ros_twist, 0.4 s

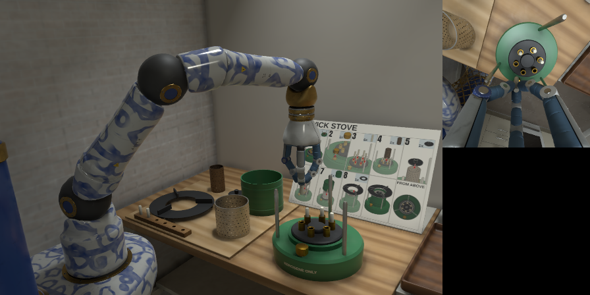R 372 -402 221, 0 1 -100, -27 -96 -1, 4, tips 0 -11 146, 9 5 146, -8 5 146. Base. Camera -467 -661 559, 84 48 -27, 48 -88 -7

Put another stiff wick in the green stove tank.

twist: {linear: {x: -0.001, y: -0.129, z: -0.109}, angular: {x: 0.00, y: -0.01, z: -0.19}}
gripper: {position: 0.000}
thumb: {thumb_x: 0.000, thumb_y: 0.000, thumb_z: 0.000}
index: {index_x: 0.000, index_y: 0.000, index_z: 0.000}
middle: {middle_x: 0.000, middle_y: 0.000, middle_z: 0.000}
cmd_vel: {linear: {x: 0.000, y: 0.000}, angular: {z: 0.000}}
